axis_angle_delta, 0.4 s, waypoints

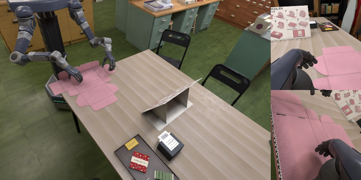R 547 -90 34, 0 0 -100, 75 66 0, 85, tips 15 -4 125, 21 96 126, 4 97 126, -12 97 122, -28 97 106. L 647 150 112, 22 -56 -80, -98 -14 -17, 70, tips 15 -5 124, 21 -89 126, 4 -89 125, -12 -90 122, -28 -91 109. Base. Camera 1569 -466 992, -47 52 -71, 66 74 11

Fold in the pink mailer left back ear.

right position: -1.1 1.8 0.4; rotation: 0.00 0.00 -1.00 28.0; gripper: 8.5; thumb: 0.0 0.0 0.0; index: 0.0 -0.1 -0.1; middle: 0.0 -0.1 -0.1; ring: 0.0 0.0 0.0; little: 0.0 0.0 0.0
left position: 6.3 4.9 -3.9; rotation: -0.99 0.00 0.13 28.3; index: 0.0 0.0 0.0; middle: 0.0 0.0 0.0; ring: 0.0 0.0 0.0; little: 0.0 0.0 0.0
base: 0.0 0.0 0.0
